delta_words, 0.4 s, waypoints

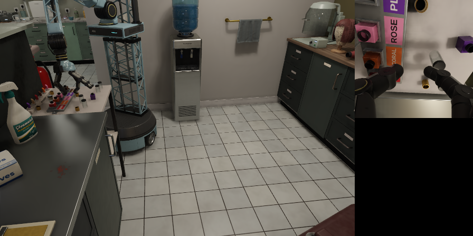R -646 545 1296, 8 98 -19, 98 -5 19, 35, tips 0 -31 175, 30 123 159, 0 28 178, -30 124 157. Base. Camera 1486, -1 50 87, 100 2 0

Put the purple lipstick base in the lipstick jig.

R right 107 down 18 away 51 ccw 4 open 1t500500500i500503497m500499500r500500500 B500500500
